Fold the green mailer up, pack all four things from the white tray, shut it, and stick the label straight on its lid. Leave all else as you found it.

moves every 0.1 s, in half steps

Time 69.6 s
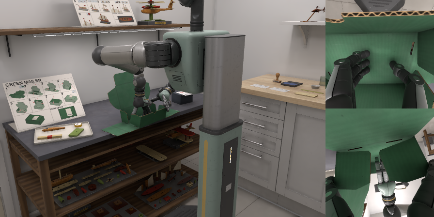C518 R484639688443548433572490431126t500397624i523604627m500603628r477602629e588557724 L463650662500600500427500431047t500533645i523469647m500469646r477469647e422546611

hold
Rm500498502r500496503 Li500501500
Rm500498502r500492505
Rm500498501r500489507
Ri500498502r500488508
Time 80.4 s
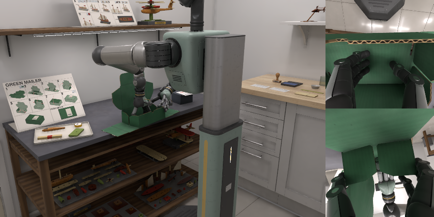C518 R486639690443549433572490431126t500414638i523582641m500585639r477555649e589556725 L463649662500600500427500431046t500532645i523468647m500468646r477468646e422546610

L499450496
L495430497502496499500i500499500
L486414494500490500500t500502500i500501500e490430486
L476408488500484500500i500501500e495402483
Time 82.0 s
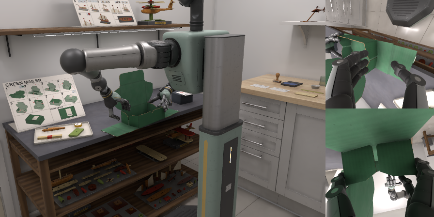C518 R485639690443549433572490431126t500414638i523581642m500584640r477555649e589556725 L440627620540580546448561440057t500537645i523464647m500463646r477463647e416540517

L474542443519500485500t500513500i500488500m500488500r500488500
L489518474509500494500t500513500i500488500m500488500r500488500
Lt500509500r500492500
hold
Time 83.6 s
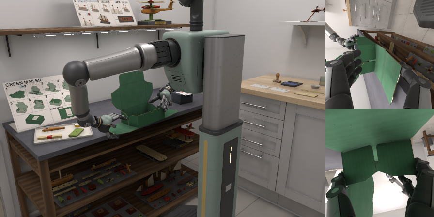C518 R485639690444549433572490431126t500413638i523581642m500584640r477554649e589556725 L438642615558547567469588465087t500553645i523449647m500448647r477449647e417549516

L521426523481500530500
L521414530486502518500
L520408551
L523410570499500502500t500499500
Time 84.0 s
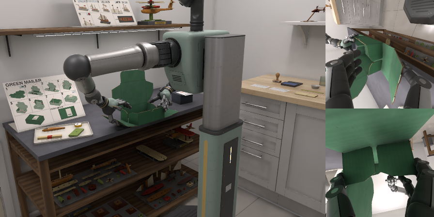C518 R485639690443549434572490431126t500412637i523581642m500585639r477554649e589556725 L442625622550562561456578456089t500555645i523449647m500448647r477449647e419543512

L534426588497500503500t500498500
L546442599495500504500e451490588
Ri500491504m500489505 L551462602495500505500t500496500e452490604
Rr500499500 L548482593495500505500t500497500i500501500m500502500r500502500e457490609
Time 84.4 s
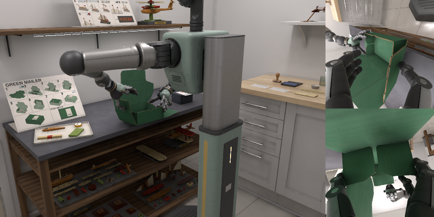C518 R485639690443549434572490431126t500412637i523579643m500584640r477554649e589557724 L450613643547566559453575453089t500555645i523449647m500448647r477449647e411541528

Ri500491504 L546500570495500505500i500499500m500501500r500501500
L538508548495500505500t500494501i500502500m500503500r500502500
Rt500512506i500490504m500489505r500498499 L517504516t500493501i500503500m500503500r500503500
L492496488502500499500t500491501m500503500
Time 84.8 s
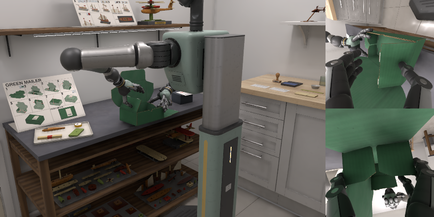C518 R485639690443549434571490431126t500412637i523580643m500583640r477553649e590556724 L457613653545570555451571450086t500554645i523450647m500451646r477450647e407540543

L460492453505500496500t500489500i500503500m500504500r500504500
L436488424507500494500t500491500i500503500
L418494406507500494500
L415502403507500494500t500499500i500501500
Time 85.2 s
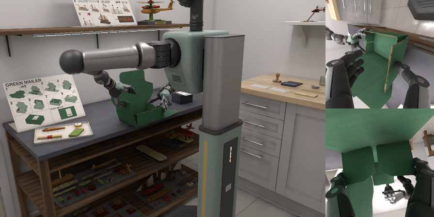C518 R485639690443549434572490431126t500412637i523579643m500583640r477552648e589556724 L444612639547566558453575453074t500545645i523453647m500454646r477454647e413541524

L419512408t500497500i500502500m500502500r500503500
L422526413t500496500i500503500m500504500r500504500
L428550420500502500500t500493500i500506500m500505500r500505500
L439568428t500499500i500502500m500502500r500502500
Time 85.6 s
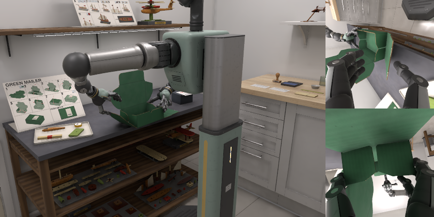C518 R485639690443549434572490431126t500412637i523579643m500583641r477552648e589556724 L427618620548564560455577454067t500542645i523455647m500457646r477457647e420542510

L463546456t500497500i500504500m500504500r500504500
Rt500511506i500492504m500491505r500502500 L490516486t500497500i500505500m500505500r500505500
Ri500492503
Ri500493503 L504498501i500505500m500504500r500504500
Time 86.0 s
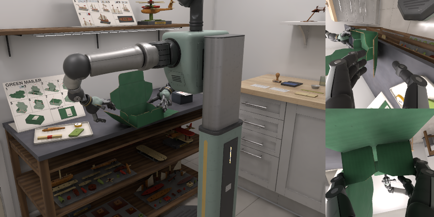C518 R485639690443549434572490431126t500412637i523580643m500583641r477553648e589556725 L422624614548564560454577455060t500539645i523460647m500462646r477461647e421542510

Rt500509505m500491504r500502500 L498504499t500498500i500501500m500501500r500501500
Ri500494503m500492504r500502500 L478544489i500501500m500501500r500501500
Rt500508505 L462584481500502500500t500496500i500504500m500504500r500504500e474512540
Rt500509505i500495502m500493503 L470582489t500495500i500505500m500505500r500505500
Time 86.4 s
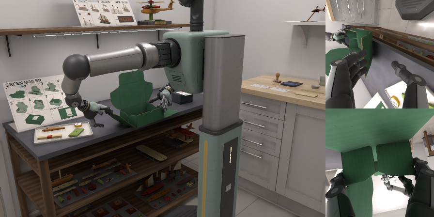C518 R485639690443549434572490431126t500411637i523579643m500583641r477555648e589556725 L418634612549564559454577455056t500537645i523463647m500463647r477463647e418544514

L493558504t500495500i500507500m500506500r500506500
L523536523t500495500m500505500r500505500
Rt500510505i500493503m500492504 L543518542t500498500i500501500m500501500r500501500
Rt500512506i500492503m500491504r500498500 L553498558503500497500i500501500m500501500r500501500
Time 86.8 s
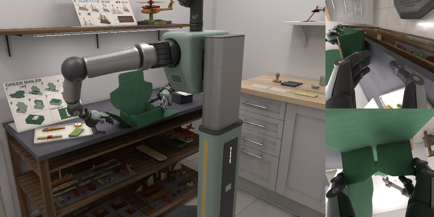C518 R485639690443549434572491431126t500412637i523580643m500583641r477555648e589556724 L420643616549564559454576455046t500532645i523469647m500469647r477469647e415547520

Rr500497500 L560480569509502494500
Rt500515508i500489505m500488506r500495500 L561466571509500494500
Ri500488505 L560456569507500494500e489500528
L556456559505500496500e488496526
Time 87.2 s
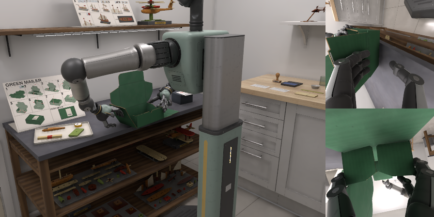C518 R485639690443549434572491431126t500413638i523580643m500584641r477551648e589556724 L433637632552559562458581459046t500532645i523469647m500469647r477469647e412548526

Rt500513507r500499500 L550458553t500499500i500502500m500501500r500501500e490496524
Rt500512506i500490504r500502499 L543470542498500501500e490498525
Rt500510505i500492503m500490505r500503499 L535478536495500504500t500498500i500502500m500502500r500502500
Rt500509505i500494503m500492504r500505500 L529490529494500508500t500497500m500501500
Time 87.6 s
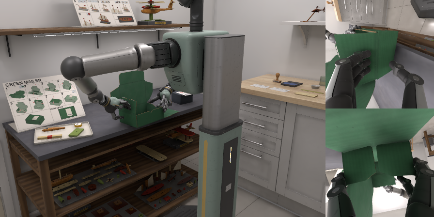C518 R485639690443549434572491431126t500412637i523579643m500584641r477551648e589556724 L442631642552560561457580459043t500532645i523472647m500471646r477471647e410548531

Rt500508505i500496502m500493504r500505500 L528496526491500511500t500494499i500502500m500502500r500503500
L525500524489498511500t500498500i500497501m500500501r500501500
Rt500508504i500496502m500494503 L523504523487498512500m500499501
Rt500507504i500497501r500502499 L514506513t500501500i500494501r500499500
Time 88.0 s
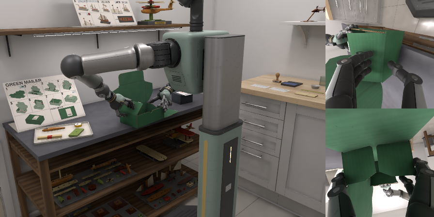C518 R485639690443549434572491431126t500411637i523580643m500585641r477556648e590556724 L446631647546568556451573452038t500528645i523476646m500473647r477473647e408547538

Rm500494502r500502499 L507502502497500503500i500493502m500499500
Rt500508505i500496502m500493504r500500499 Li500493502
Rt500512506i500494503m500492504r500497500 Li500493502
Rt500510506m500493504
Rt500503502i500498501m500497501r500500501 Li500494501
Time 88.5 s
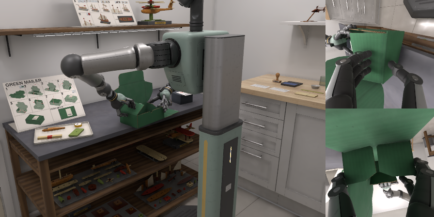C518 R485639690443549434572491431126t500412638i523581643m500585640r477555647e589556725 L447631647546569555450572451040t500529645i523473646m500472647r477472647e408547539

R501506496t500499499i500500499m500500499r500502500
Rt500499499i500501499r500503500 Li500495501
Rt500499499i500501499m500501500r500503500
R499504498t500499499i500501499m500501500r500503500 Li500497501
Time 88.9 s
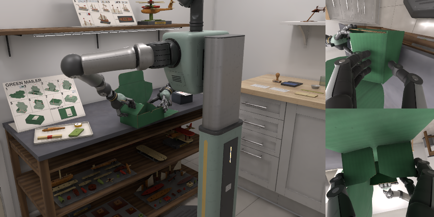C518 R485640690443549434572491431126t500410636i523582642m500587639r477557647e589557724 L447631647546569555450572451040t500529645i523470647m500472647r477472647e408547539

R498502499t500497498i500503498m500503498r500504500
Rt500495496i500507495m500505496r500509500 Li500498501
R498500501t500494494i500511492m500509493r500515499 Li500499501
R499500498t500496496i500508494m500509493r500517497
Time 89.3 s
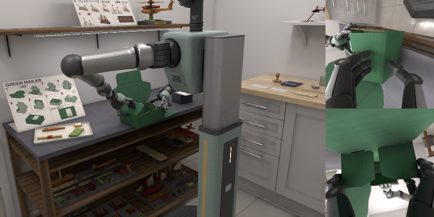C518 R484640690443549434572491431126t500405632i523588637m500594634r477567647e588557724 L447631647546569555450572451040t500529645i523469647m500472647r477472647e408547539

Rt500498498i500503498r500515495 Li500501501
Ri500498501m500502498r500516490 Li500502500
Rt500502501i500499501m500499500r500497501
Rt500505504i500498502m500497502r500494503 Li500503500
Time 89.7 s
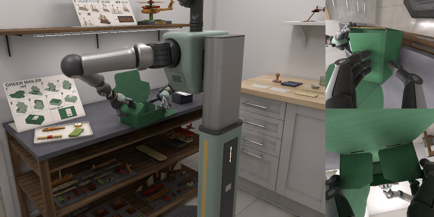C518 R484640690443549434572491431126t500403630i523591635m500596632r477575644e588557724 L447631647546569555451572451040t500529645i523469648m500472647r477472647e408547539

Rt500506504i500498501r500493504 L502502499i500504499
Rt500506504m500497502 L505504503490498509500t500497500i500505499m500504500r500503500
Ri500498501 L510510506473498524500t500495500i500507499m500505500r500505500
Rm500496502 L512512507464498535500m500505500
